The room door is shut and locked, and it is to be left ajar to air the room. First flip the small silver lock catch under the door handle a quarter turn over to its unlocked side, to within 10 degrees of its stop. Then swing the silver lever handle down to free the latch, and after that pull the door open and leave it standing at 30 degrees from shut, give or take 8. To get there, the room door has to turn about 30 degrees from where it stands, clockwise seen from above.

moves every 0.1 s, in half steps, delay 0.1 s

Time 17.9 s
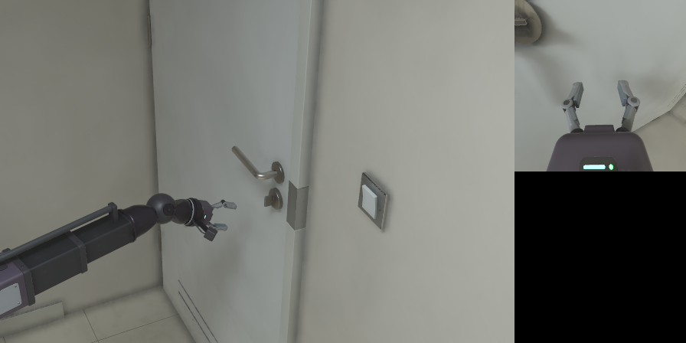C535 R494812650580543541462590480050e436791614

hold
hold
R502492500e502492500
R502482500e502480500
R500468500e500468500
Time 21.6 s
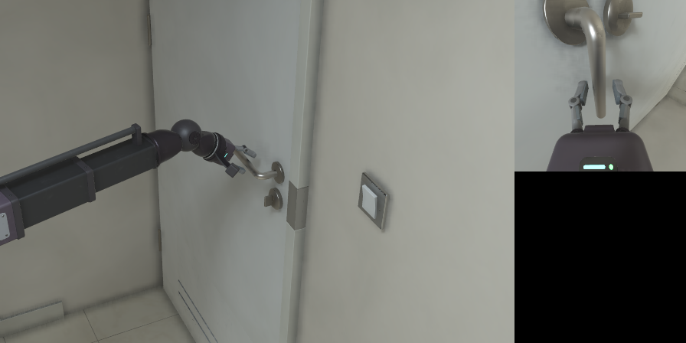C535 R505774656571561537446580472036e452745622

hold
R500498500500500500464
hold
hold
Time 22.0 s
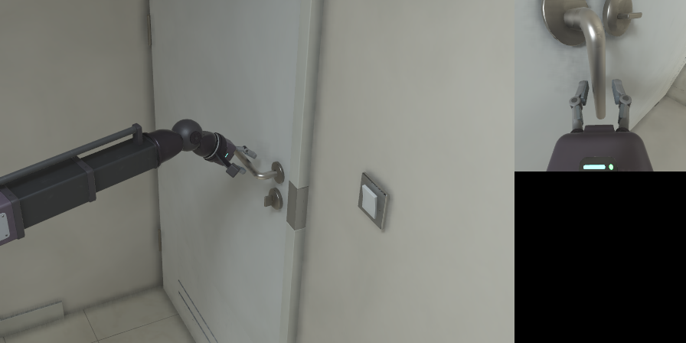C535 R505774656571561537446580472026e452745622

hold
hold
hold
R502502500498500500500
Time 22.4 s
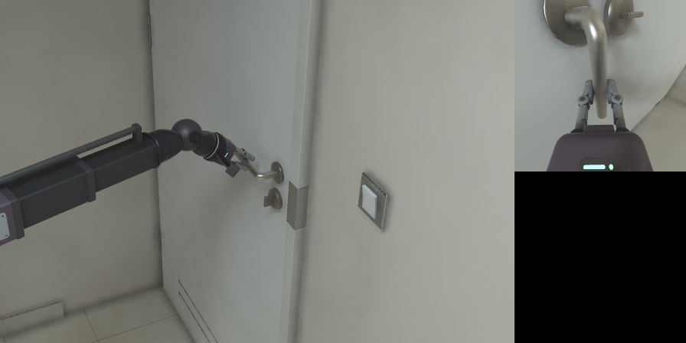C535 R505774656571560537446580472017e452745622

R502506500490500502500
R502512498480498502500
R502520498470496504500
R503526495465494507500
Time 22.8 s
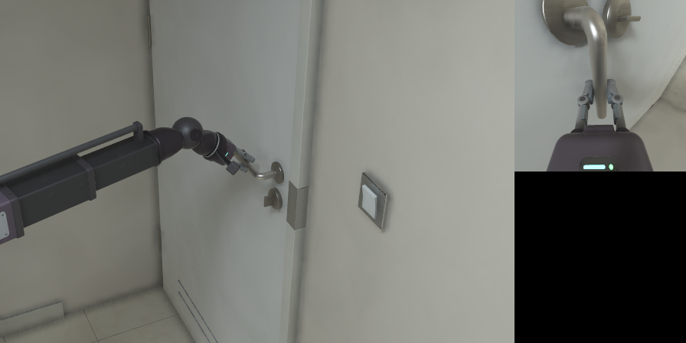C535 R505776656570565530446575462017e452744625

R503528493461492509500
R504530491461492511500
R506530489464492515500
R508528488465492519500
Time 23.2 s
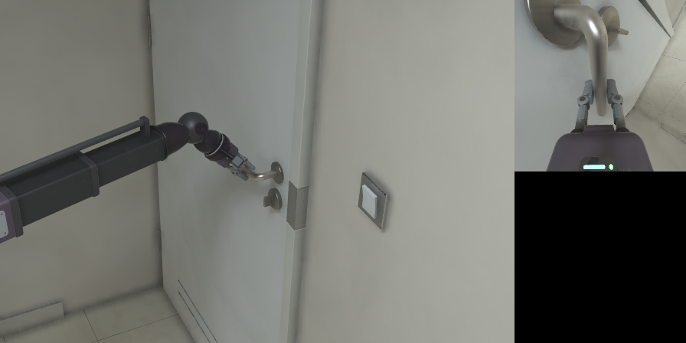C535 R506782654563576515443558442017e456745631

R510526488471494522500
R510524488475494521500
R510518488481496518500
R508514490488496512500
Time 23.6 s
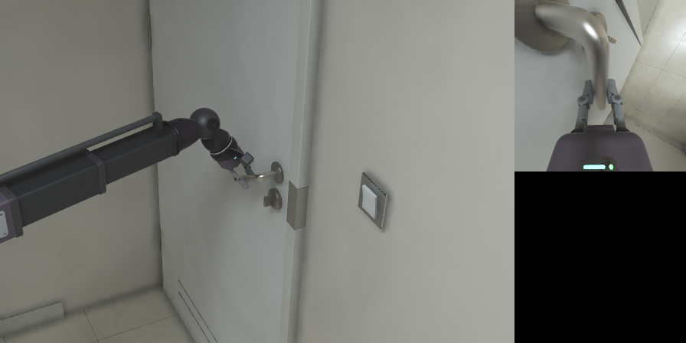C535 R507786652552586503438540433017e463745635

R507508493493496507500
hold
hold
R492504491496500503500
R477504484496502503500
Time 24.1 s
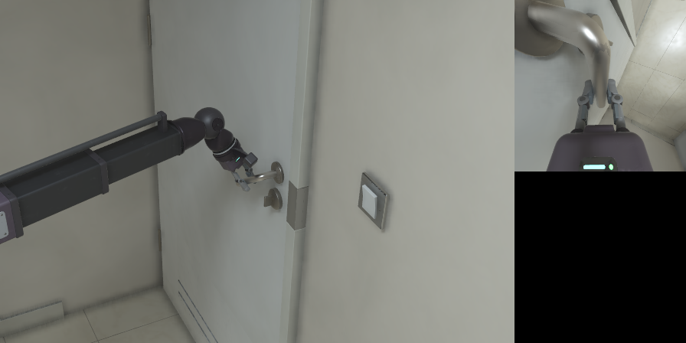C535 R507787651550587501437537431017e464745635

R457502477498504502500
R444502474498506500500
R434500472500510500500
R425498471502512498500
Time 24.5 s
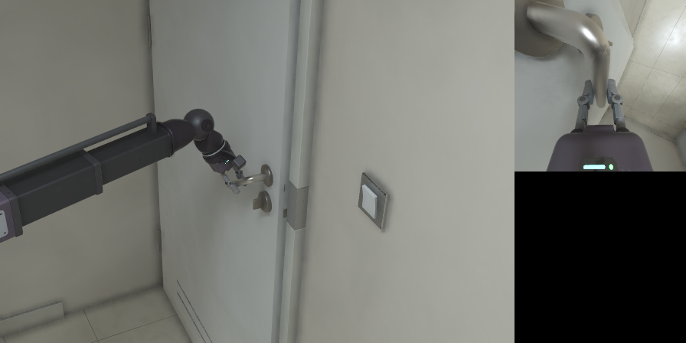C535 R498787648550587499434537435017e453745632

R414494473503514493500
R404492475506514489500
R396488479510516486500
R397486483511518484500
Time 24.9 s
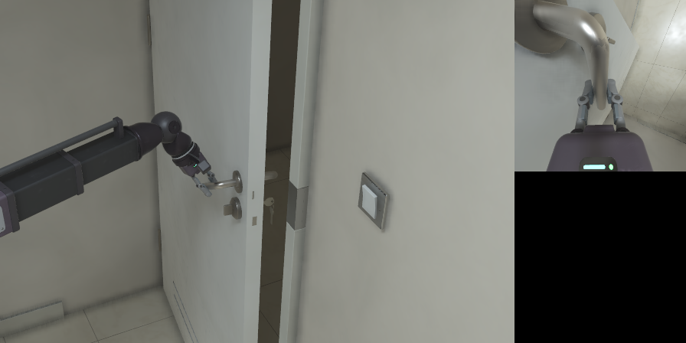C535 R479785643555583498430545445017e431745626

R398484486513518483500
R398484488517518483500
R399482492521518482500
R397480495523518481500
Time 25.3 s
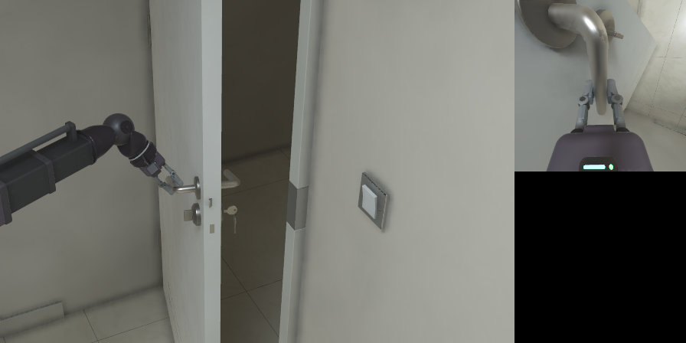C535 R457781641565576498430560461017e406745622

R398482497523518483500
R398482499524516485500
R401484502520516486500
R407486503516516489500
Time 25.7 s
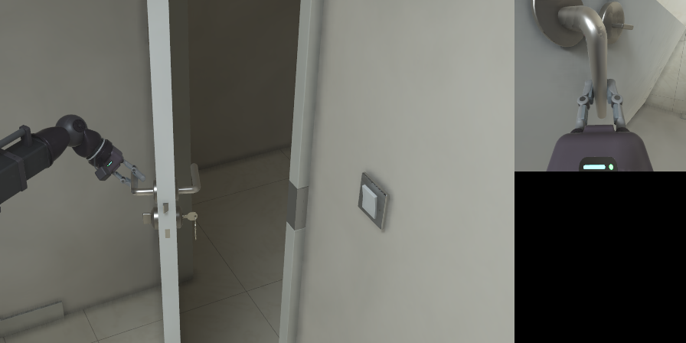C535 R435778640574568501434573482017e384745618

R418490505513514492500
R430494507509510494500
R445496508506508497500
R459500508502506498500
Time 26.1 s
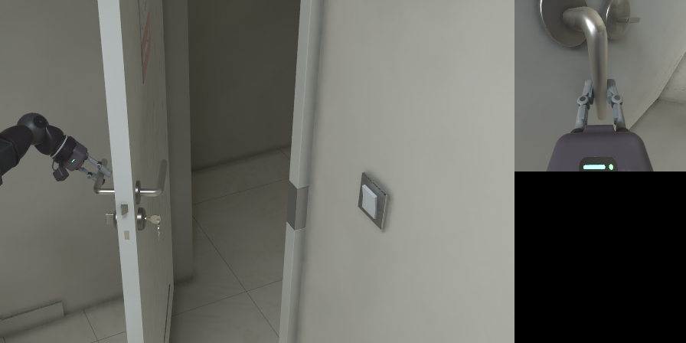C535 R418776640577564498436577495017e369745619

R473500507
R483500507500502500500
R493500505
hold
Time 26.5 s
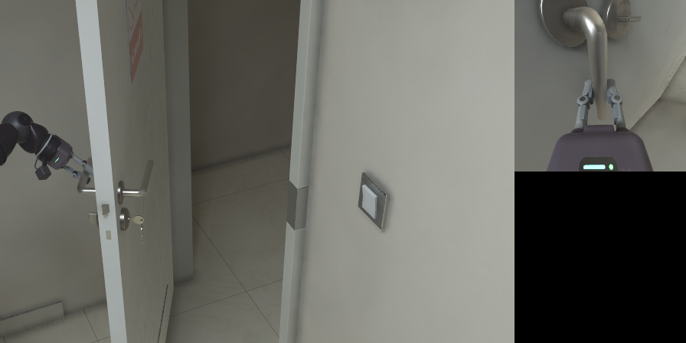C535 R412776641577563496437577497016e365745620

hold
R500500502500500500500
hold
hold
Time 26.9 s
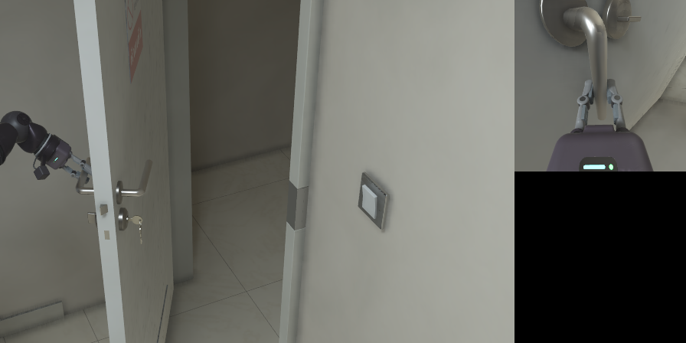C535 R412776641577563496437577497016e365745620

hold
R502500502
R500500500
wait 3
R502500500500500500540
R502500500500500500540
R502500500500500500540
R502500500500500500540
R502500500500500500540
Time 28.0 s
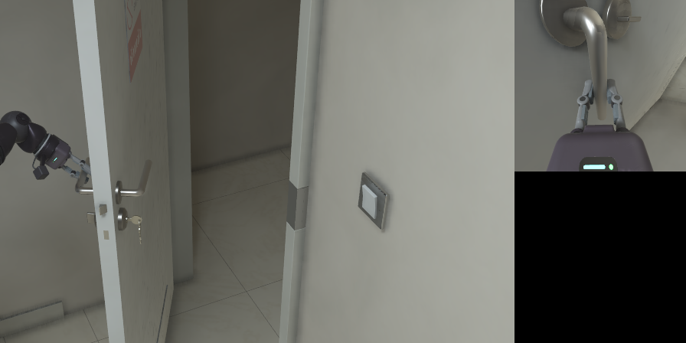C535 R412776641578563495437578497022e364745620

R500500502500500500540
R500500502500500500533
hold
hold
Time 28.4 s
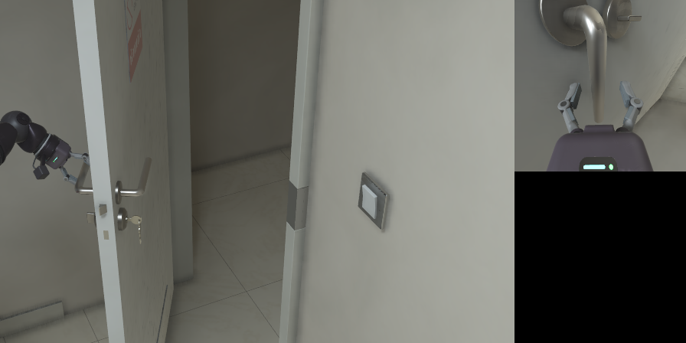C535 R412776641577563495437577497064e365745620

hold
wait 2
R500496498
R500486498e500486498
R502470500e500470500
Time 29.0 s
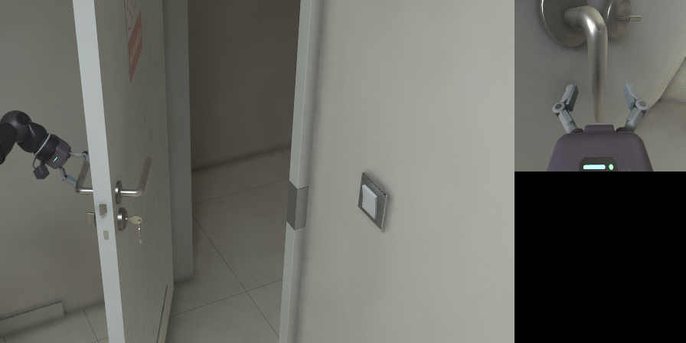C535 R412775641577563495437577497064e364744620

R502456500e500460500
R500444500e496454501
R500442500e496454499
R500446500e498456500
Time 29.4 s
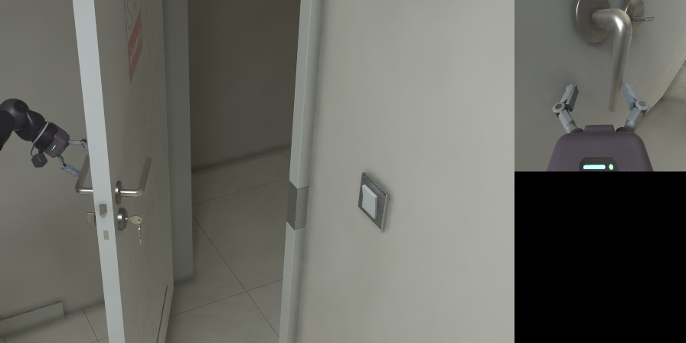C535 R412764641579562495438578497064e364734620

R500446500e498456500
R500448500e500456500
R500448500e500456500
R502450500e500456500
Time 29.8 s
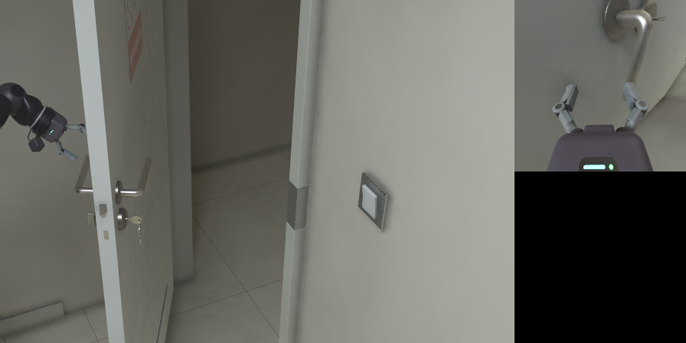C535 R412754641579562495438579497064e364724620

R502456500e502456500
R500470500e504466499
hold
hold
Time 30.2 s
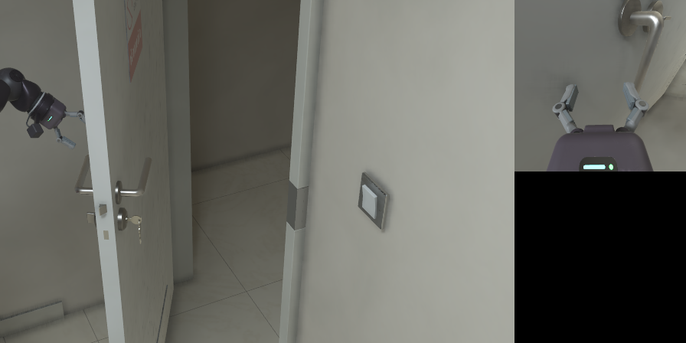C535 R412748641577563495437577497064e365717620

hold
hold
hold
hold
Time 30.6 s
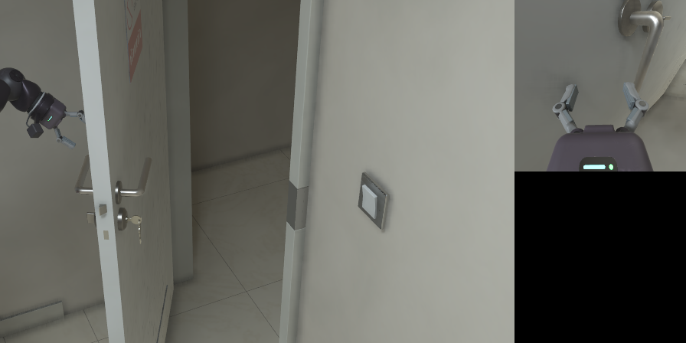C535 R412748641577563495437577497064e365717620

hold
hold
hold
hold
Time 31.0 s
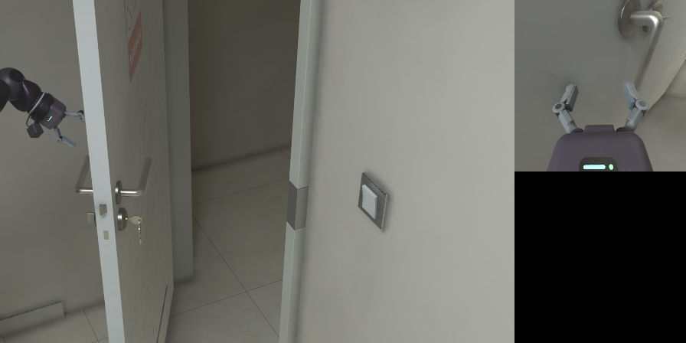C535 R412748641577563495437577497064e365717620

done
